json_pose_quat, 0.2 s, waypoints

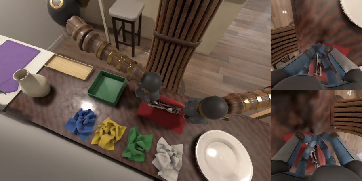R 473 -49 70, -31 -7 -95, -58 80 13, 3, tips 0 -10 176, 10 0 176, 2 12 176, -12 -1 176. L 493 217 71, -30 7 -95, 66 74 -15, 3, tips 0 9 182, 7 -2 182, 0 -14 179, -11 1 178. Base. Camera 817 0 745, -44 -15 -88, -36 93 2
{"right": {"position": [0.473, -0.049, 0.070], "rotation": [0.160, 0.315, -0.935, -0.016], "gripper": 0.003, "thumb": [0.000, -0.010, 0.176], "index": [0.010, 0.000, 0.176], "middle": [0.002, 0.012, 0.176], "ring": [-0.012, -0.001, 0.176]}, "left": {"position": [0.493, 0.217, 0.071], "rotation": [0.154, -0.361, -0.919, 0.024], "gripper": 0.003, "thumb": [0.000, 0.009, 0.182], "index": [0.007, -0.002, 0.182], "middle": [0.000, -0.014, 0.179], "ring": [-0.011, 0.001, 0.178]}, "base": [0.000, 0.000, 0.000]}

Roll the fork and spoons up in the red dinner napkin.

{"right": {"position": [0.477, -0.049, 0.073], "rotation": [0.170, 0.315, -0.933, -0.022], "gripper": 0.001, "thumb": [0.000, -0.005, 0.172], "index": [-0.002, 0.000, 0.168], "middle": [0.000, 0.001, 0.169], "ring": [-0.001, 0.000, 0.169]}, "left": {"position": [0.497, 0.218, 0.074], "rotation": [0.165, -0.361, -0.918, 0.028], "gripper": 0.000, "thumb": [0.000, -0.009, 0.171], "index": [-0.018, 0.000, 0.169], "middle": [0.000, 0.005, 0.168], "ring": [0.006, 0.000, 0.168]}}
